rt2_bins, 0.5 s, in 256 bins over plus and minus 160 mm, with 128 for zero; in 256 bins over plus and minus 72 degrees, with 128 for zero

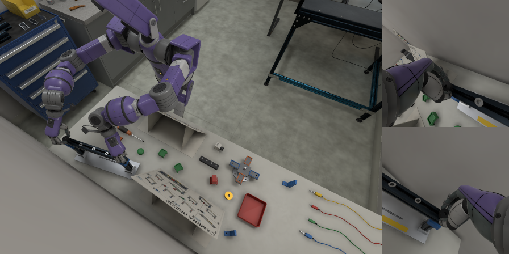R 653 -150 209, 0 0 -100, 98 21 0, 23, tips 15 29 124, 24 66 125, 6 67 125, -10 40 61. L 590 152 208, 0 0 -100, -48 -88 0, 22, tips 16 -29 124, 24 -67 125, 6 -66 124, -10 -41 60. Base. Camera 725 619 1063, -45 -25 -85, -50 87 1

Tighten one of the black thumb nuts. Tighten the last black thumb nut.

0 129 129 127 128 128 35 230 127 116 133 128 136 130 128 134 131 128 129 126 127 129 128 128 128 34 234 127 138 132 129 122 131 128 123 131 128 127 126 128 128 128
